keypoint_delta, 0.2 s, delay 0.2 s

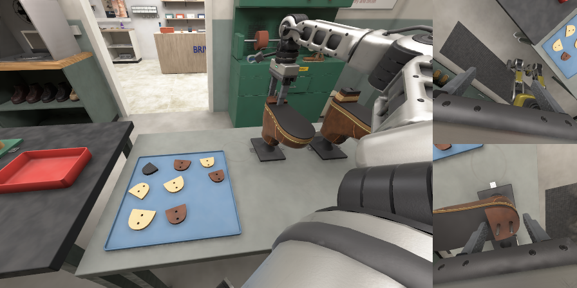R 221 239 557, 0 100 0, -12 0 99, 70. L -423 48 -67, 0 100 0, 79 0 61, 110. Base. Head -38 40. Camera 1247, 0 64 77, 100 0 0

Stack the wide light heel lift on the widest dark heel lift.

R485475491500499500500499500 B500500500 E500500
